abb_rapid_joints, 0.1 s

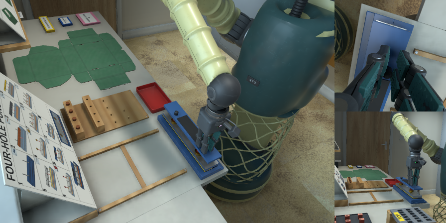R joints 129 16 59 107 -57 -65 -2, 636 79 115, 0 0 -100, 97 -26 0, 14. Torso joints 442. Base. Camera 1132 300 756, -55 -45 -70, -70 71 11
MoveAbsJ [128.6,16.2,58.8,107.3,-56.6,-65.0,-1.9], vmax, fine, tool0;
g_MoveTo 14.0;
Set_torso [441.6];
Set_base [0.0,0.0,0.0];

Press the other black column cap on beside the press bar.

MoveAbsJ [128.5,16.1,58.4,107.6,-57.2,-64.2,-1.6], vmax, fine, tool0;
g_MoveTo 0.2;
Set_base [-0.1,0.1,0.0];
